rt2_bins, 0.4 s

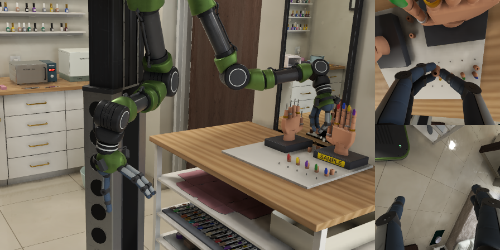R 142 -372 102, 50 0 -87, 87 0 50, 126, tips 0 -75 146, 12 74 147, -12 74 147. L 540 466 153, -8 8 -99, 72 -69 -11, 4, tips 0 11 145, 12 -11 147, -12 -10 146. Base. Camera 708 -1375 637, -36 89 -27, 92 38 4

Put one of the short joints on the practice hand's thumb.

0 128 128 128 128 128 128 0 128 128 128 128 128 128 128 128 128 95 171 174 128 128 128 255 128 128 128 128 128 128 128 128 128 128 128 128
